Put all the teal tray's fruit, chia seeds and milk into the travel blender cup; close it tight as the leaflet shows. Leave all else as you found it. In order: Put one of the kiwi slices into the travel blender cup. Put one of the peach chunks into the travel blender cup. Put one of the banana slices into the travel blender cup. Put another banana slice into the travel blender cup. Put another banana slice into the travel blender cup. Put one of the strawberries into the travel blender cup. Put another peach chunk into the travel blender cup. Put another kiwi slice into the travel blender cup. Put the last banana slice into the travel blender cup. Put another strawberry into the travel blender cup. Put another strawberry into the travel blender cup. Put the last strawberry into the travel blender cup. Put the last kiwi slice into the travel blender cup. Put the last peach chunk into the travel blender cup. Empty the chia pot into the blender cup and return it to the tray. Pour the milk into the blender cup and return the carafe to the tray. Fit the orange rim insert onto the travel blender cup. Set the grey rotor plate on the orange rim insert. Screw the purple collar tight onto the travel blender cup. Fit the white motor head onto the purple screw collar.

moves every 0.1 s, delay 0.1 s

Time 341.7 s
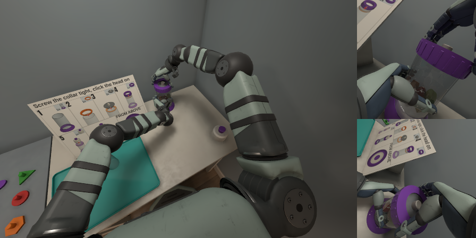C555 R478609386500600500403500523081t512483601i518596601m503595604r490592601e537546320 L476632385532526591594500467081t513511603i517413605m503414606r490415603e446584288 E480554

Rt500516505i500497500m500494501r500498501
Rt500524507i499495501m500493502r500498500
Rt500524506i499493501r500497501
Rt500522505m500492501r500496501
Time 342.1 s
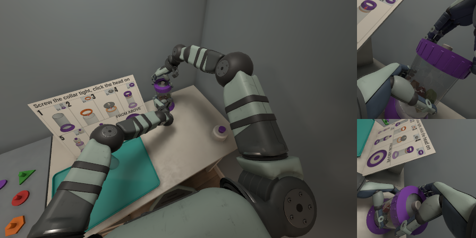C554 R478608386500600500403500523081t513485601i518596601m503594604r489592601e537546320 L476632385532526591594500467081t513511603i517412605m503414606r490414603e446584289 E480554

R500502499500501500500
R499502499500504500500t499520505
R500502499500507500500
R500501499500511500500
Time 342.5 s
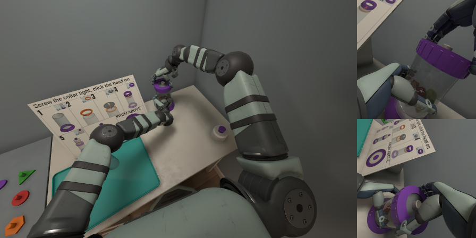C554 R478609386501600500404501526081t513485602i518594601m503594603r489592601e537546320 L476632385532526591594500467081t513511603i517412605m503414606r490414603e446584289 E480554

R499501499500516500500
R499502499500524500500i499495502m501490502r501495501
R499502500500532500500
R498502500500542500500
